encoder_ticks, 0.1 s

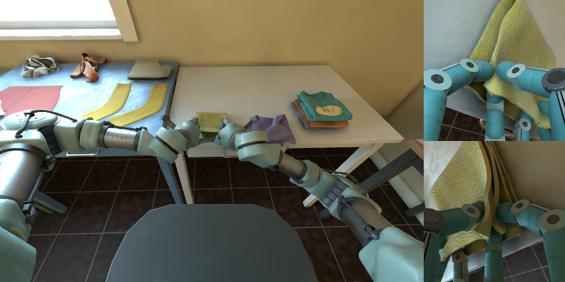R joints 44 25 -58 122 43 -101 -98, 559 -45 826, 78 25 -57, -55 -17 -82, 6, tips 0 -13 145, 9 5 143, -9 4 144. L joints 80 32 -102 123 41 -87 -64, 563 57 828, 79 -24 -57, 55 -16 82, 4, tips 0 11 144, 8 -4 144, -9 -4 144. Torso joints 261. Base. Head 0 49. Camera 104 0 1294, 66 0 -75, 0 -100 0
2553,2332,1392,3442,2534,903,936,6,0,-13,145,9,5,143,-9,4,144,2953,2414,886,3443,2519,1060,1318,4,0,11,144,8,-4,144,-9,-4,144,261,0,0,2048,2047,2602

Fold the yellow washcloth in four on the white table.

2542,2334,1387,3450,2522,903,940,0,0,-3,140,-2,-1,137,3,-1,137,2941,2415,883,3451,2509,1049,1326,0,0,2,140,-3,2,137,3,2,137,261,0,0,2048,2047,2601
